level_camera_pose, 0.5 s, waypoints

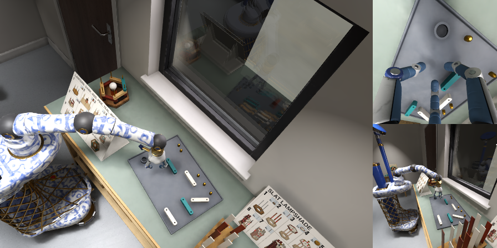R 36 1341 599, 0 100 1, 81 -1 59, 44, tips 0 -30 146, 26 15 147, -26 15 147. Base. Camera 1423, 13 83 54, 99 -15 0
R509835400500600501581499559044t500500500i500500500m500500500 B500500500

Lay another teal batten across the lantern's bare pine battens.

R509839398501600501583499556044
